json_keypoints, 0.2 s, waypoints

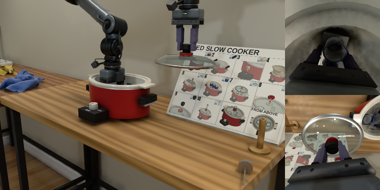R 419 -400 271, 0 0 -100, -23 97 0, 37. L 330 -109 49, 1 0 -100, 100 8 1, 67. Base. Camera -361 -991 369, 67 69 -26, 72 -70 0
{"right": {"points": [419.1, -399.9, 391.0, 426.1, -427.9, 271.1, 412.9, -372.7, 270.9]}, "left": {"points": [329.4, -109.4, 168.7, 373.5, -105.4, 49.0, 286.6, -112.4, 48.5]}, "base": [0.0, 0.0, 0.000]}

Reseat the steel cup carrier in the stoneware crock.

{"right": {"points": [419.6, -400.1, 392.6, 425.2, -423.4, 272.6, 414.3, -377.6, 272.5]}, "left": {"points": [329.1, -109.5, 168.8, 375.7, -105.2, 49.1, 284.3, -112.6, 48.4]}, "base": [0.0, -0.1, 0.000]}
